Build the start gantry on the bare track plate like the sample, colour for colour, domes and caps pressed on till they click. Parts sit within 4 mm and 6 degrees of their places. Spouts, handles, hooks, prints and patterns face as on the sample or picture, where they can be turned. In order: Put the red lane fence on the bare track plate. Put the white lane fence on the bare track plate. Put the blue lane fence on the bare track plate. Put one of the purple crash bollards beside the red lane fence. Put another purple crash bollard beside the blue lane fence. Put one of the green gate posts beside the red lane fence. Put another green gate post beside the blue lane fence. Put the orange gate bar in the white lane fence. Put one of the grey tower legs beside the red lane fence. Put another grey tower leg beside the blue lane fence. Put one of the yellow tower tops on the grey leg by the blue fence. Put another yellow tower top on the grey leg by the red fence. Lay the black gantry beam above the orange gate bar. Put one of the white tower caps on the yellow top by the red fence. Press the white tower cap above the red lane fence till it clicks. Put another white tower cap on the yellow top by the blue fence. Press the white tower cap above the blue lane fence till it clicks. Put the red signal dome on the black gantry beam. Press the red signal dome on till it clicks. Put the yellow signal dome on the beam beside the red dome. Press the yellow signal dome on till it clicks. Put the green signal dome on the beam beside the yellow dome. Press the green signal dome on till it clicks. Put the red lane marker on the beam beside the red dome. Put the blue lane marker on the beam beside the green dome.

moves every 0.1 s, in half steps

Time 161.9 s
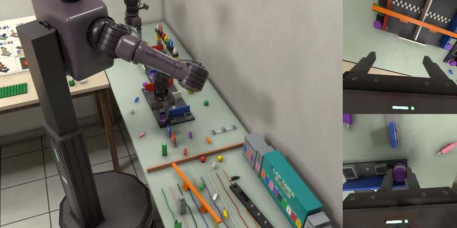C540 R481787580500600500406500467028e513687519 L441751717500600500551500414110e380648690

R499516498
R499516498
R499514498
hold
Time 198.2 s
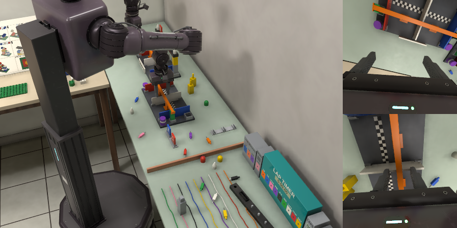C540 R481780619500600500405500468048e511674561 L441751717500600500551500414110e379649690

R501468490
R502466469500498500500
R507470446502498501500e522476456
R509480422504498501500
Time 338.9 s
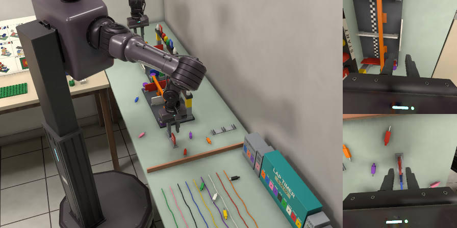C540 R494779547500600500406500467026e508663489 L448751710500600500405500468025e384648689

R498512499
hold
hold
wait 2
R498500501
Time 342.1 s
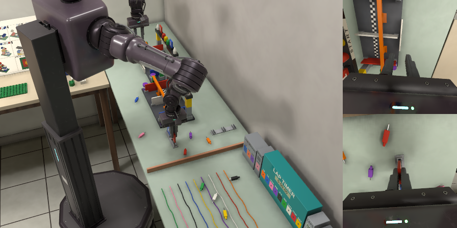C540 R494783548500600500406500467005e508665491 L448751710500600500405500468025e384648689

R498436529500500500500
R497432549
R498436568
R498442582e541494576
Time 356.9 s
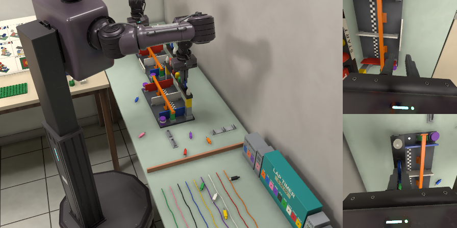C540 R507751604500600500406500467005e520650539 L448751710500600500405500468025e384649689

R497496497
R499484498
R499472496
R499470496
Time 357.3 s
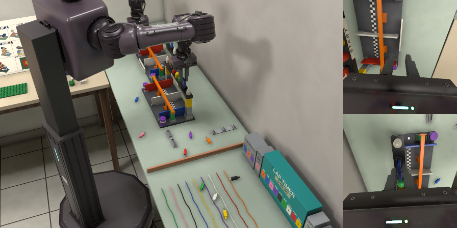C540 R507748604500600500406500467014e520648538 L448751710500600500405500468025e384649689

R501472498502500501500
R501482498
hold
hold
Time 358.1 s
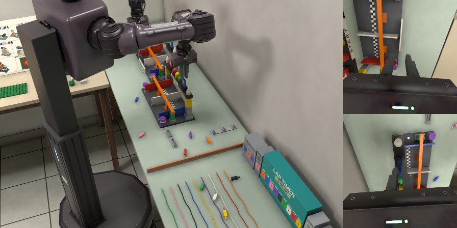C540 R507745604500600501406500467002e520647536 L448751710500600500405500468025e384649689

R499502498
R499504498
R499504498
R499508498
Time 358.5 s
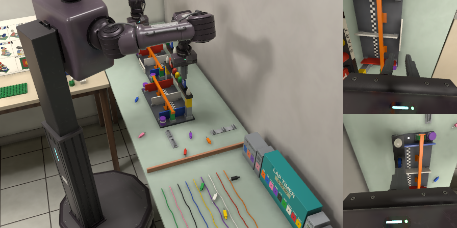C540 R507746604500600501406500467000e520647536 L448751710500600500405500468025e384649689

R497514495
R497514495
R498520493e500506508
R500526494e499506512
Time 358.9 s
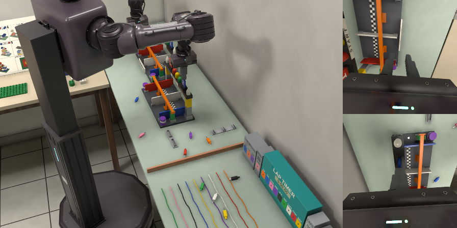C540 R507746604500600501406501467000e520647537 L447751710500600500405500468025e384649689

R500530494
R498534493
R498536493
hold
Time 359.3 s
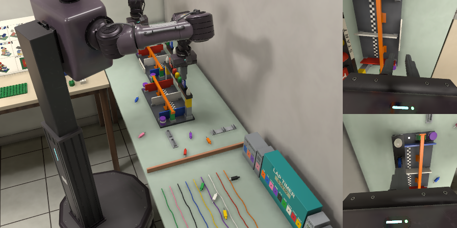C540 R507746604501600501406501467000e520647537 L447751710500600500405500468025e384649689

hold
R498528493
R498518493
R499508496
R499498496
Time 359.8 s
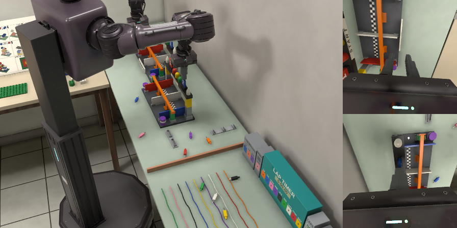C540 R507746604500600500406500467000e520647537 L448752710500600500405500468025e384649689

R497496495500500500500
hold
hold
hold
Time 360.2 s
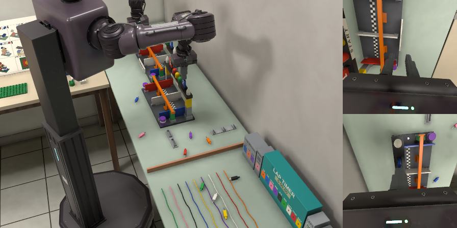C540 R507746604500600500406500467000e520647537 L448751710500600500405500468025e384649689

hold
hold
R501500498
hold
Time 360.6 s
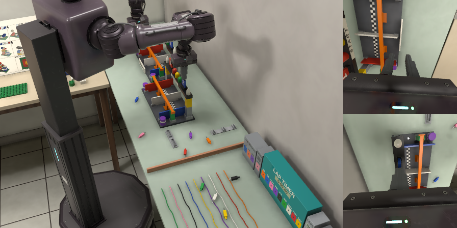C540 R507746604500600500406500467000e520647537 L448751710500600500405500468025e384649689

hold
hold
R499494498500500500540
R501490498500500500540
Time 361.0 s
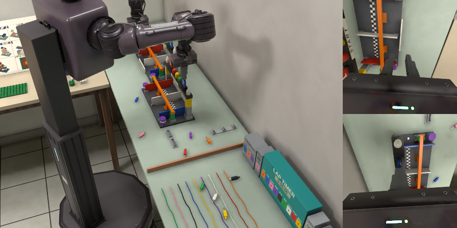C540 R507745603500600500406500467000e520647536 L448751710500600500405500468025e384649689

R501482498500500500540
R497474497500500500540
R485470494500500500540
R470468488500500500540e496474499
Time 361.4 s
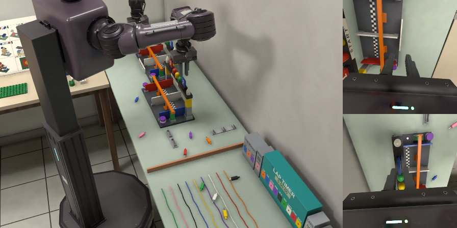C540 R506740603500600500406500467023e520645535 L448751710500600500405500468025e384649689

R457470482500500500527e494464500
R450474480e496476499
R451478482e498488499
R461480485e498490501
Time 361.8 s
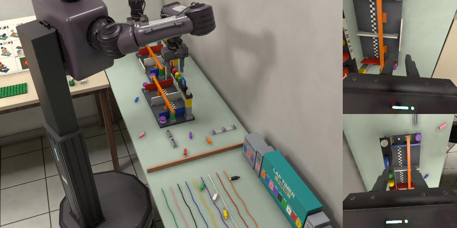C540 R496734600500600500406500467050e519639534 L448751710500600500405500468025e384649689

R468482487e497488503
R476486489e497486503
R487492494e496488505
Re498496506
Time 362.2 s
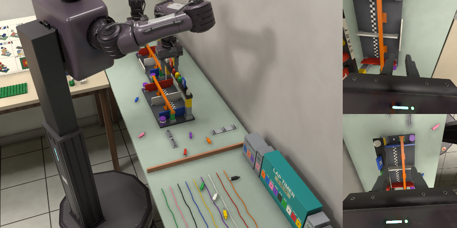C540 R491731598500600500406500467050e518636534 L448751710500600500405500468025e384649689

hold
hold
hold
hold
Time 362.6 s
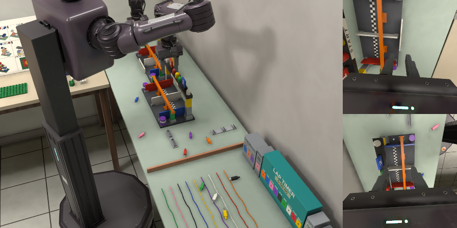C540 R491731598500600500406500467050e518636534 L448751710500600500405500468025e384649689

hold
hold
hold
hold
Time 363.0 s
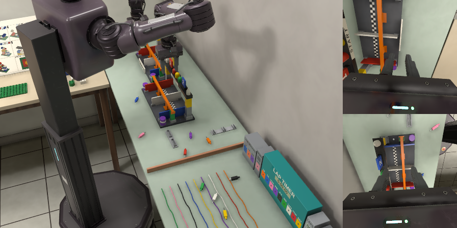C540 R491731598500600500406500467050e518636534 L448751710500600500405500468025e384649689

hold
hold
hold
hold
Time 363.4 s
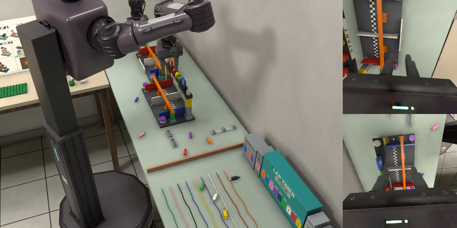C540 R491731598500600500406500467050e518636534 L448751710500600500405500468025e384649689

done
